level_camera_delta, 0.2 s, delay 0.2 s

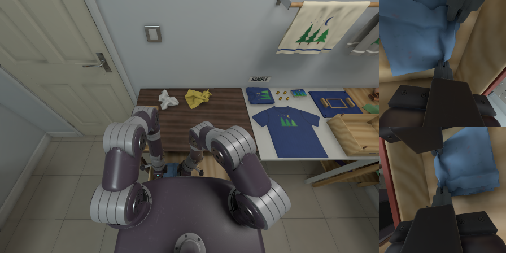R -70 936 224, -47 83 -31, -1 34 94, 3. L -177 942 224, -4 94 -33, 1 -33 -95, 3. Base. Head 0 57. Camera 1629, 0 84 54, 100 0 0

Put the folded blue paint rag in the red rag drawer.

R501499497500500500512 L500499497500500501512 B500500500
